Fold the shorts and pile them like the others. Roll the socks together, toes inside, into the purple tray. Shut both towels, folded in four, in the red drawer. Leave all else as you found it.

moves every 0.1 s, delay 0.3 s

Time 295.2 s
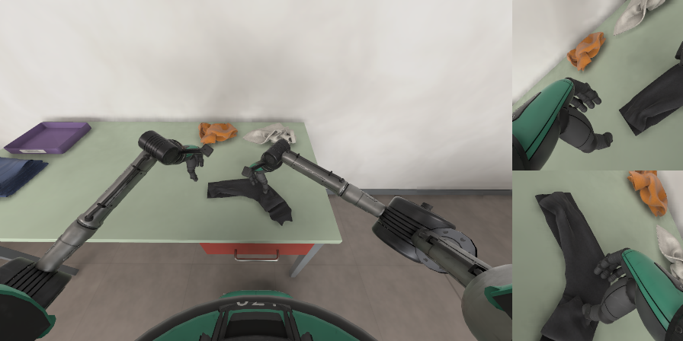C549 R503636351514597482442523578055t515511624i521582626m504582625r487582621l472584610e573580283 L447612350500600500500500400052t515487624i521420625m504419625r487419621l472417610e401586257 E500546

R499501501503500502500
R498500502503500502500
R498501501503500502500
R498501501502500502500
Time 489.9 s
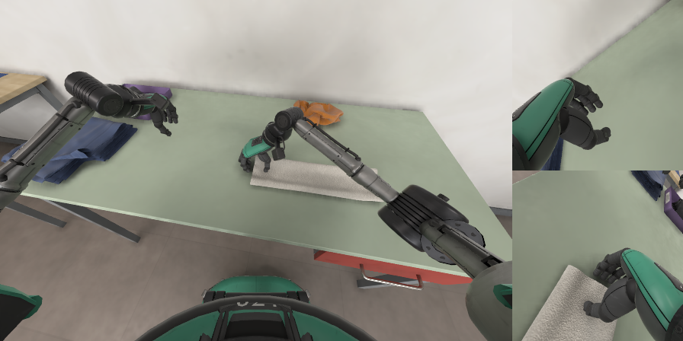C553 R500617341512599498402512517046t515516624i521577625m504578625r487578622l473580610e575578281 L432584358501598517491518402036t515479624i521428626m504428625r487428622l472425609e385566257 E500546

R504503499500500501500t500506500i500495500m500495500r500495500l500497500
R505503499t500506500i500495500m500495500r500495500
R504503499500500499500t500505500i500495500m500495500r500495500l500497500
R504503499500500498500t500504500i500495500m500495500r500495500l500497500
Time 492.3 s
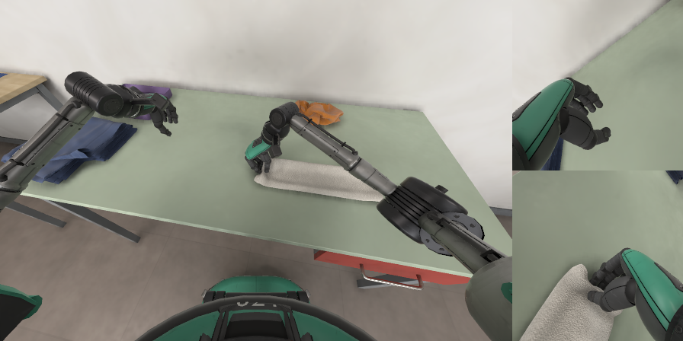C553 R505618340527596495405528516004t514535625i521554626m503553626r487547622l472549610e574575283 L432584358501598517491517402036t515479624i521428626m504428625r487428622l472425609e385566257 E500546

R501500499
R502495499500500501500
R503489499501500503500
R504482499501500505500
R505478498501500506500
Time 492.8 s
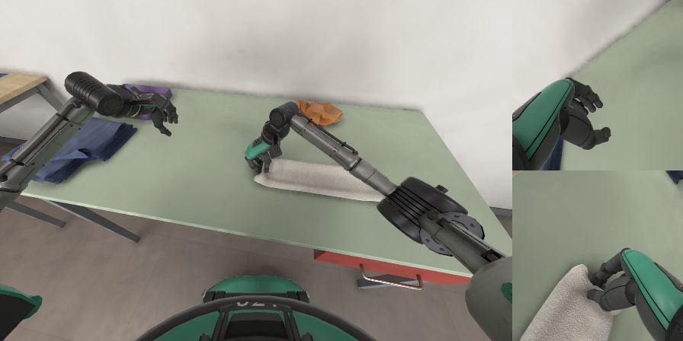C553 R505618340528596495405528516003t516535625i521555626m509553626r487547622l472549610e574575283 L432584358501598517491517402036t515479624i521428626m504428625r487428622l472425609e385566257 E500546

R508476499501500507500
R510476498501500507500
R511476498501500507500
R513477498501500507500
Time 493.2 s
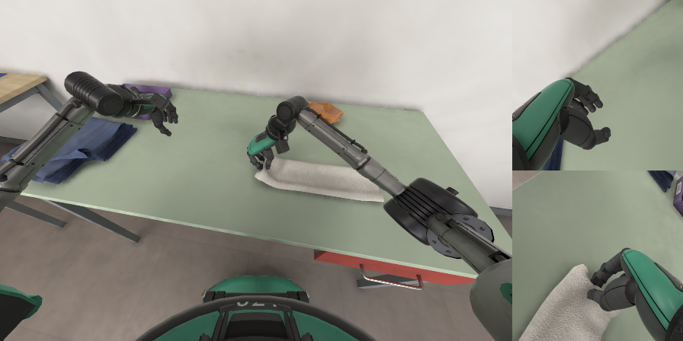C553 R506611340521598497404522517003t516536625i521555626m509553626r487547621l472549610e578574282 L432584358501598517491517402036t515479624i521428626m504428625r487428622l472425609e385566257 E500546

R515479498501500507500
R515480497500500507500
R515481497500500507500
R517482497501500506500
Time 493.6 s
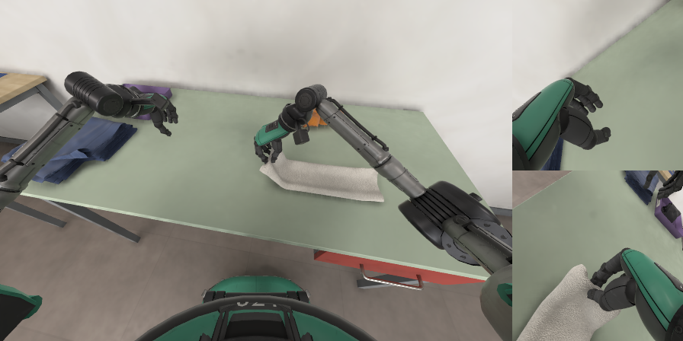C553 R510601339511599499402511517003t516536625i521555626m509553627r487547621l472549610e584573280 L432584358501598517491517402036t515479624i521428626m504428625r487428622l472425609e385566257 E500546

R518483496501500506500
R519484496501500507500
R520485496501500507500
R521486497501500506500e517495488
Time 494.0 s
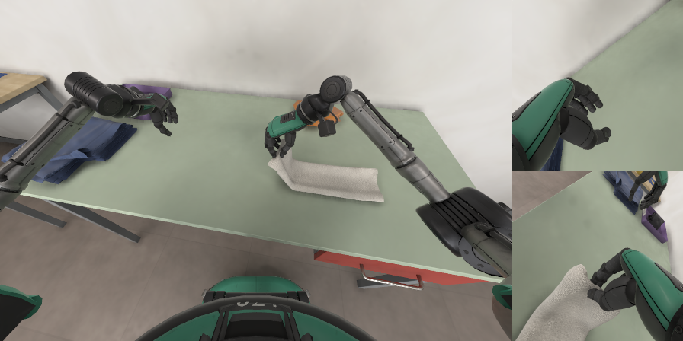C553 R516594338502600500402502517003t516536625i521556627m509554627r487547621l472549610e590573276 L432584358501598517491517402036t515479624i521428626m504428625r487428622l472425609e385566257 E500546

R520488497500500506500
R516491497500500505500
R512494497500500503500
R508496498500500502500
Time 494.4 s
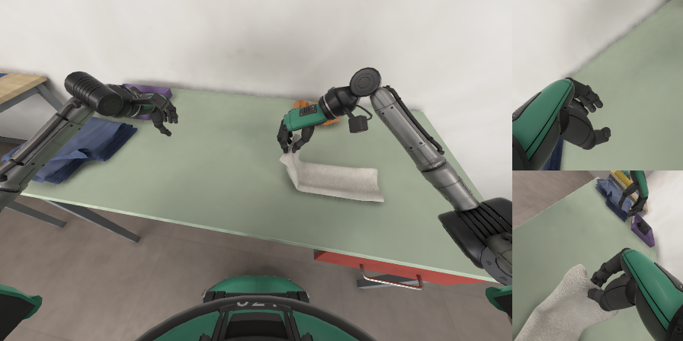C553 R525587336492600502402492517003t516537624i521556627m509554627r487547621l472549610e597572271 L432584358501598517491517402036t515479624i521428626m504428625r487428622l472425609e385566257 E500546

Rt505544474
hold
hold
hold
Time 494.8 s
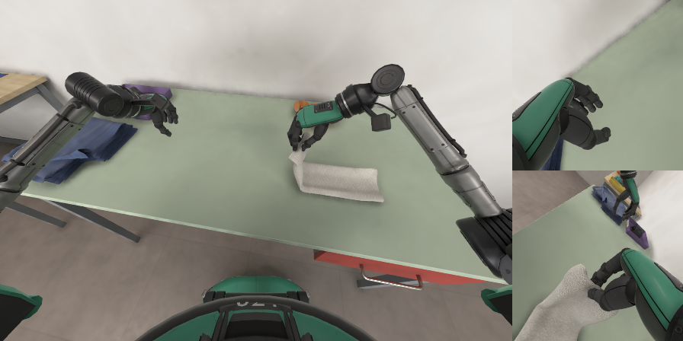C553 R530584335487599503402486517003t516537624i521556627m509554627r487547621l472549610e601571267 L432584358501598517491517402036t515479624i521428626m504428625r487428622l472425609e385566257 E500546

hold
R499499500
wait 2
R500500500
hold
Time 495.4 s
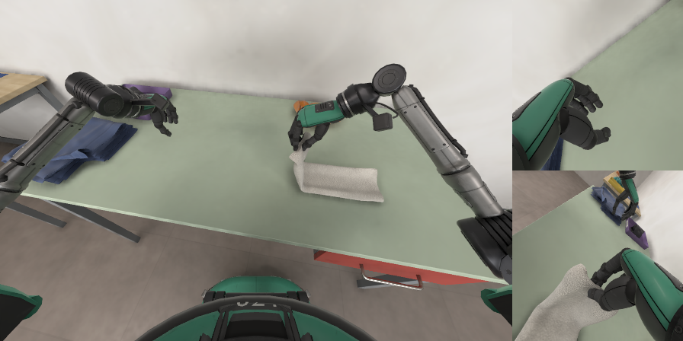C553 R530584335486599503403486518003t516537624i521556627m509554627r487547621l472549610e601571267 L432584358501598517491517402036t515479624i521428626m504428625r487428622l472425609e385566257 E500546

R501499500
R504497499500500501500
R508494498500500502500
R513491497501500503500
R518489497501500504500
R521490497501499504500
R521491496500499504500
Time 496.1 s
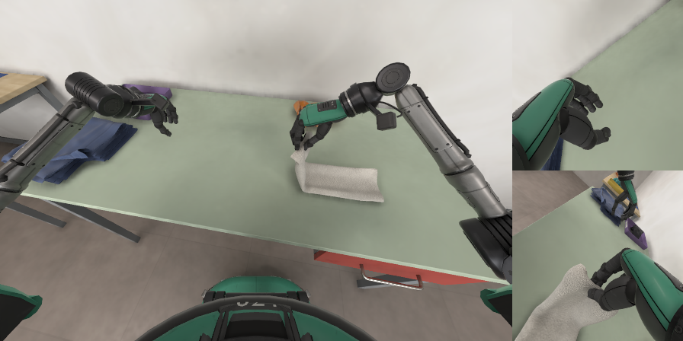C553 R531583335485599503403485518003t516537624i521556627m509555627r487547621l472549610e602571267 L432584358501598517491517402036t515479624i521428626m504428625r487428622l472425609e386566257 E500546

R521494496500500504500
R521496496500500504500
R521499496501500504500
R522502496501500504500
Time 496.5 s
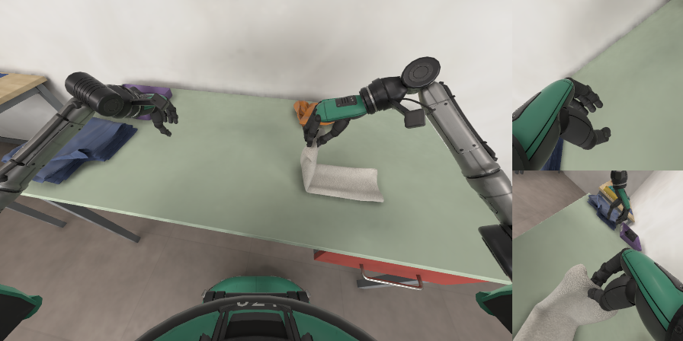C553 R539579334480598504404479517003t516538624i521557627m509555627r487547621l472549610e606570262 L432584358501598517491517402036t515479624i521428626m504428625r487428622l472425609e385566257 E500546

R522505496500500505500
R522507496500500505500
R521509496501500504500
R521510497501500504500
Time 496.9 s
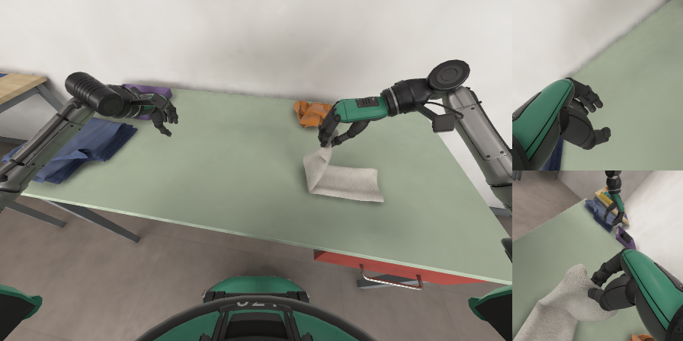C553 R547578333475597505405474517003t516538624i521557627m509555627r487547621l472549610e610569256 L432584358501598517491517402036t515479624i521428626m504428625r487428622l472425609e385566257 E500546

R521511497500500505500
R521511496500500505500
R520512496501499504500
R519512496501499503500
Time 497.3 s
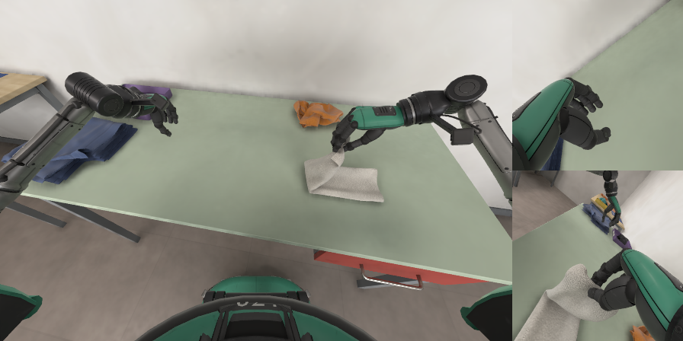C553 R557582331468594506407467517003t516538624i521557627m509555628r487547621l472549610e612570250 L432584358501598517491517402036t515479624i521428626m504428625r487428622l472425609e385566257 E500546

R518512497500500503500
R519513497500500503500
R518514497500500504500
R517515497501500504500
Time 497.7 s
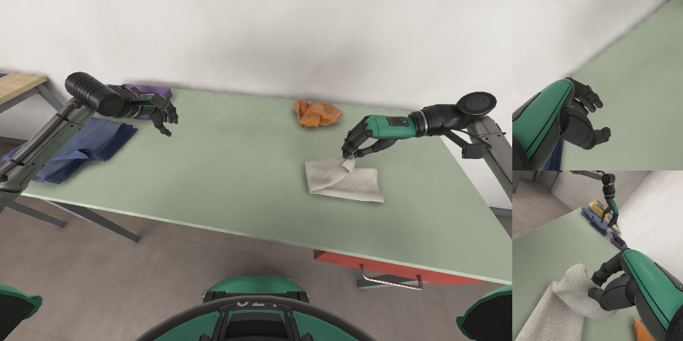C553 R565586329462592507409461516003t516539624i521558627m509556628r487547621l472549610e613571245 L432584358501598517491517402036t515479624i521428626m504428625r487428622l472425609e385566257 E500546

R517516497501500503500t505542475
R517516497500500503500e501501496
R516516497500500503500
R515516498500500502500
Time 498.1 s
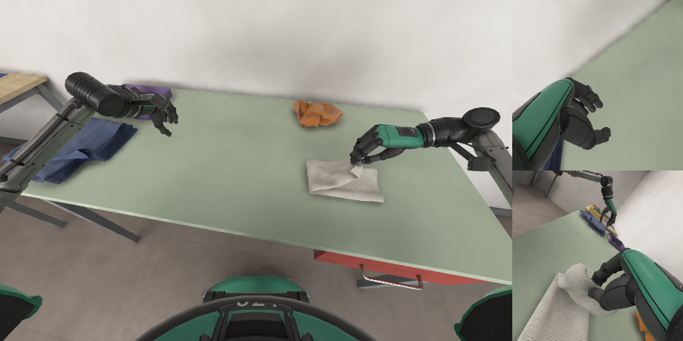C553 R573592328457590508412456516003t516539624i521558627m509556628r487547621l472549610e613573242 L432584358501598517491517402036t515479624i521428626m504428625r487428622l472425609e385566257 E500546

R514516498500500502500
R513517497
R512517498501500501500
R510515498501499501500
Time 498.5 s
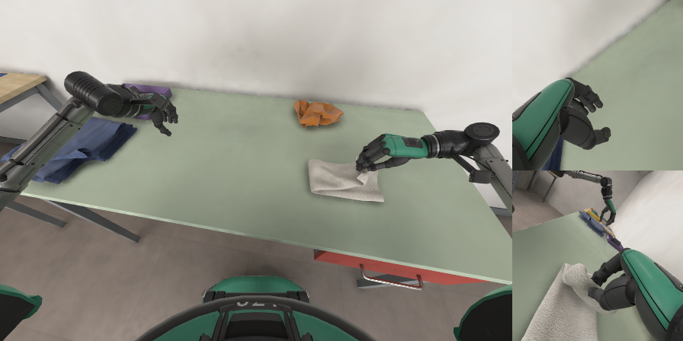C553 R579599327453588508413452516003t517539624i521558627m510556628r487547621l472549610e613573241 L432584358501598517491517402036t515479624i521428626m504428625r487428622l472425609e385566257 E500546

R507512499
R505508499500500501500
R503504499
hold
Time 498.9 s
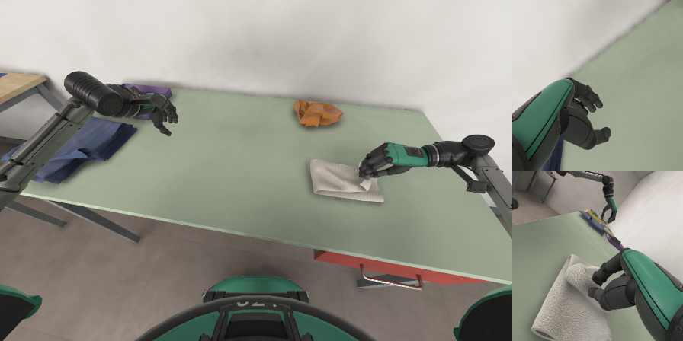C553 R584606326451587509414451515003t517539624i521558627m510556628r487547621l472549610e611575241 L432584358501598517491517402036t515479624i521428626m504428625r487428622l472425609e385566257 E500546

R500500500
hold
hold
R497494501500500499500 L501500500500502500500
R493489501 L502500500500503500500
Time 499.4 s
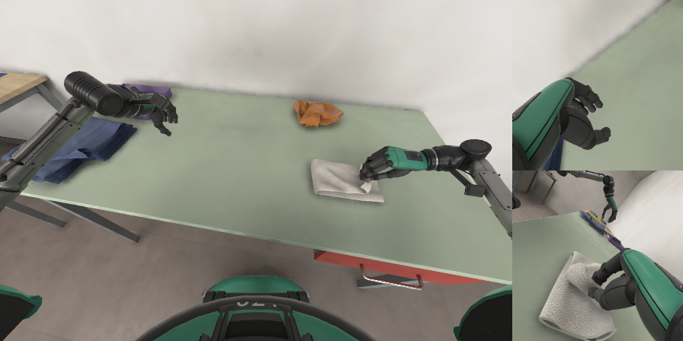C553 R586608326451587509415450515003t517539624i521558627m510556628r487547621l472549610e611575241 L432584358501598517491517402036t515479624i521428626m504428625r487428622l472425609e385566257 E500546

R489483501500500498500 L502501500501505500500
R486479502499500497500 L503502500501507499500
R483476503499500496500 L504502501501508499500
R481477503499500496500 L504502501501508499500
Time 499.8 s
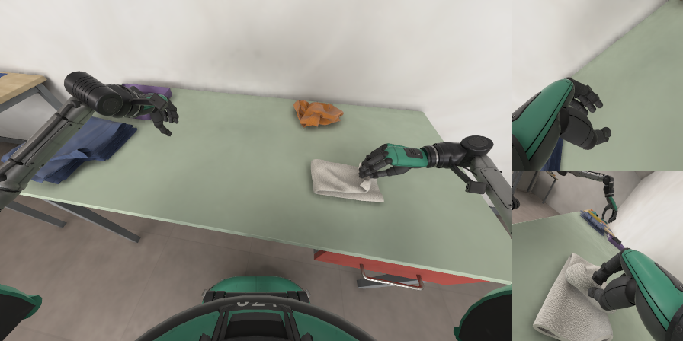C553 R584606326452587509414451515003t517539624i521558627m510556628r487547621l472549610e611575241 L433584358502598517489517402036t515479624i521428626m504428625r487428622l472425609e385566257 E500546

R479478503500500496500 L504502501501508499500
R478479503500500496500e504492504 L503502500500507499500
R477480503499500496500 L503502500500507500500
R476481504499500496500 L504502500501507500500
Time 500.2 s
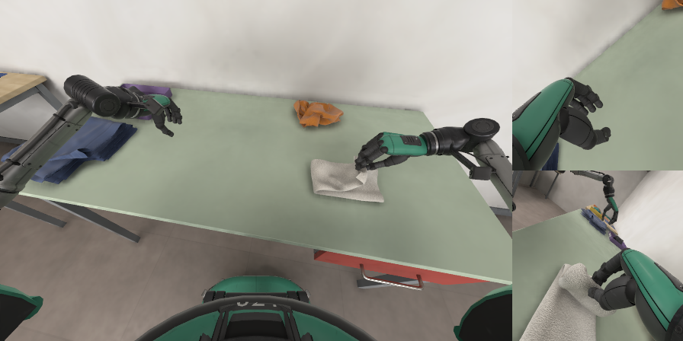C553 R577596327457590508411457516003t517539624i521558627m510556628r487547621l472549610e613573241 L435585358505598519478519404036t515479624i521428626m504428625r487428622l472425609e385565256 E500546

R475482504499500496500 L504502501501507499500
R474483504499500496500 L503501501501506499500
R473485504500500495500 L503501501501506500500
R472486505500500494500 L503502501501507500500
